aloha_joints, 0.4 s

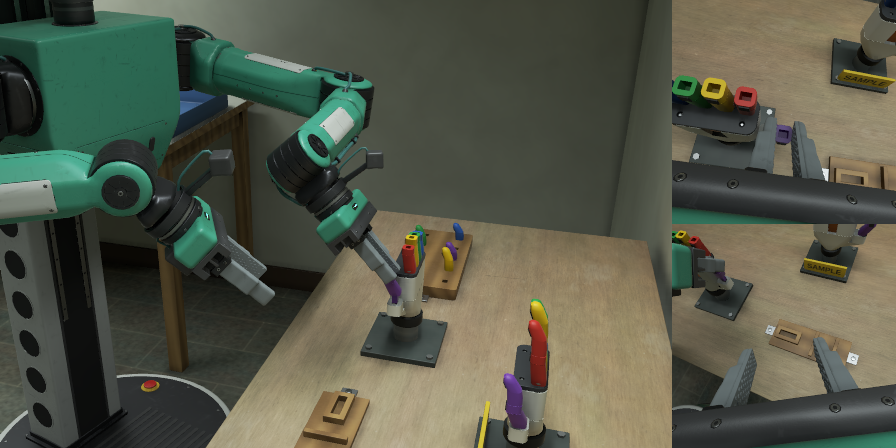R joints 87 65 -84 105 -86 49 -6, 662 -281 1007, 50 49 -71, 70 -71 0, 58. L joints 83 4 -87 78 -139 89 88, 731 -56 943, 65 17 -74, 25 -97 0, 16. Torso joints 583. Base. Camera 1161 -931 1431, -47 79 -39, 86 51 1
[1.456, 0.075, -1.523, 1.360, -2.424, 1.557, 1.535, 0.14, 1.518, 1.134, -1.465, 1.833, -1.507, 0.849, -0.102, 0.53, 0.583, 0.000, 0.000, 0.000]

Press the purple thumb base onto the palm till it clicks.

[1.445, 0.076, -1.530, 1.360, -2.433, 1.549, 1.542, 0.00, 1.518, 1.134, -1.466, 1.833, -1.508, 0.850, -0.101, 0.53, 0.583, 0.000, 0.000, 0.000]
